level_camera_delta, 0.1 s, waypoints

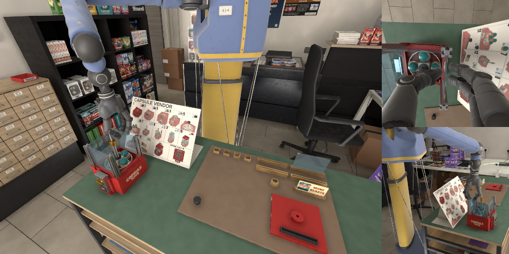R -326 442 644, 3 100 8, 48 -8 88, 12, tips 0 -18 176, 15 16 178, -15 16 178. Base. Camera 650, -1 55 84, 100 2 0

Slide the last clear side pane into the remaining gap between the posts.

R500499501500499501505t500498500i500503500m500502500 B500500500
